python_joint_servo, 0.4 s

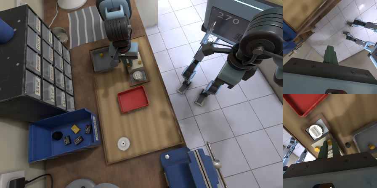R joints 128 55 -104 103 -84 85 -167, 503 -308 966, 1 0 -100, 55 -83 0, 14. L joints 130 23 -83 105 106 -99 -3, 426 55 1085, 0 0 -100, -100 -4 0, 0. Torso joints 423. Base. Camera 720 6 1532, -22 -28 -93, -61 79 -9
right.servo_j([2.228, 0.969, -1.812, 1.795, -1.463, 1.481, -2.920])
right.gripper.move(0.014)
left.servo_j([2.263, 0.394, -1.452, 1.830, 1.854, -1.720, -0.057])
left.gripper.move(0.000)
torso.move(0.423)
base.move(0.000, 0.000, 0.000)

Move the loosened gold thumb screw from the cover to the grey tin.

right.servo_j([2.248, 0.968, -1.799, 1.796, -1.450, 1.507, -2.762])
right.gripper.move(0.011)
left.servo_j([2.263, 0.395, -1.451, 1.832, 1.855, -1.720, -0.056])
